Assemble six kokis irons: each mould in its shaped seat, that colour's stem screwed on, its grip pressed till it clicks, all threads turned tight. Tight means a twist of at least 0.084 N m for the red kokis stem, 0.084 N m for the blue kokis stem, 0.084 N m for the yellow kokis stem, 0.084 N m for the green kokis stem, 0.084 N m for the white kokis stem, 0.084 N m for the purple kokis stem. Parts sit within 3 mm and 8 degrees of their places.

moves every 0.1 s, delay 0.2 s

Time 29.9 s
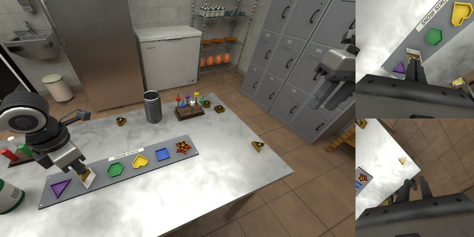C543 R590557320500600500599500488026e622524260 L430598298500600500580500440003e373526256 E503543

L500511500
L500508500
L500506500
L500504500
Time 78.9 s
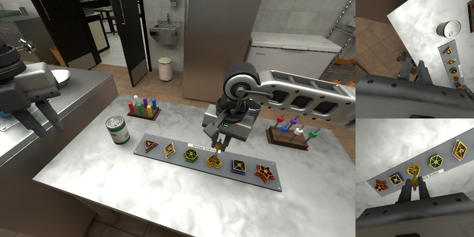C543 R530589313500600500417500555018e597541288 L432557300500600500583500556020e375515257 E503543

R500502500499557500500e500502500
R500502500499554500500
R500502500500535500500
hold
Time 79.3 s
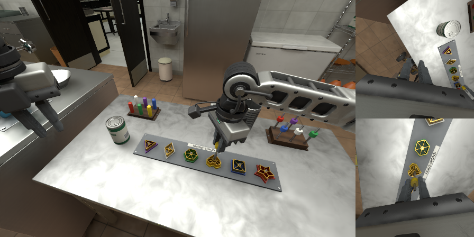C543 R530589313500600500484500599018e597543288 L432557300500600500583500556020e375515257 E503543

hold
hold
R500503500500478500510
R500503500500454500509
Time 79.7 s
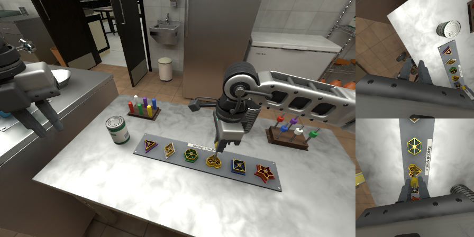C543 R530589313500600500504500600018e597543288 L432557300500600500583500556020e375515257 E503543

R500502500500444500500
R501499500500444500500
R500499500500444500500
R500500500500444500500
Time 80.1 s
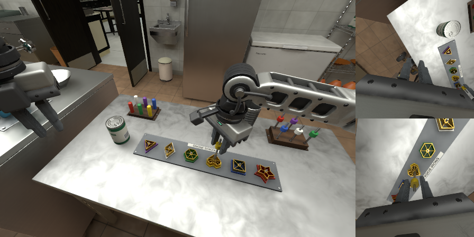C543 R530590313500600500444500583027e597543288 L432557300500600500583500556020e375515257 E503543

R500500500500444500500
R500500500500444500500
R500500500500444500500e499495501
R500500500500444500500
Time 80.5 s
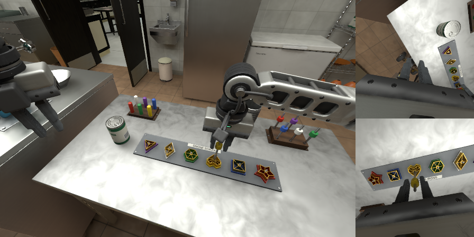C543 R530590313500600500401500515027e598541288 L432557300500600500583500556020e375515257 E503543

R500500500500444500500
R500501500500444500500
R500500500500444500500
R500500500500444500500
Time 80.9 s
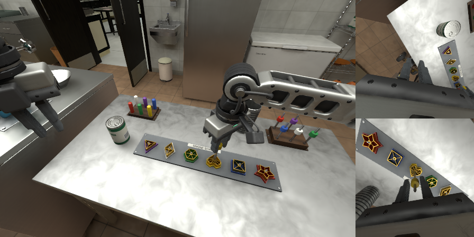C543 R530590313500600500422500438027e598540288 L432557300500600500583500556020e375515257 E503543

R500500500500443500500
R500500500500443500500
R500500500500444500500e499494501
R500500500500444500500
